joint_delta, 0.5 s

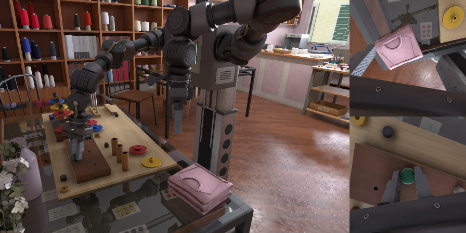R joints 84 -14 -118 36 -58 12 -58, 661 23 67, 19 9 -98, 43 -90 0, 24. L joints 126 48 -125 127 -70 15 -48, 424 330 264, 0 0 -100, -55 -84 0, 110. Torso joints 758. Base. Camera 855 878 548, -57 -74 -36, -80 60 4

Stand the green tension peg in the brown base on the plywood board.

R501496496493495506498516 L501500500499500501500500 B500500500
